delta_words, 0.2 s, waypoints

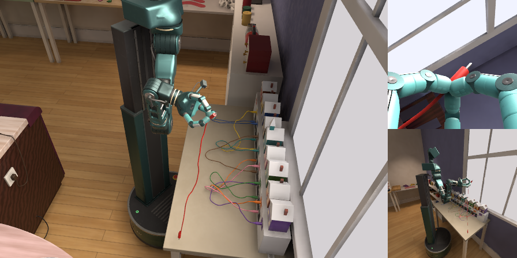R 67 654 774, 65 -11 -75, -69 -50 -53, 1, tips 0 -10 137, 4 3 134, -9 5 137. Base. Camera 1309, 1 67 74, 100 -2 0

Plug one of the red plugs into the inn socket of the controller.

R right 2 down 15 away 2 ccw 1 close 1t500510492i490494492m514492488 B500500500
